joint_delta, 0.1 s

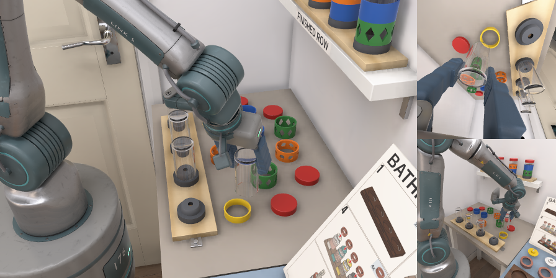R joints 8 4 125 31 53 -103, 437 45 131, 10 40 -91, -97 25 1, 47. Torso joints 32. Camera 509 -570 639, -16 79 -59, 99 16 -5

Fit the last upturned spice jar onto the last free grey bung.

R534437561489520476489
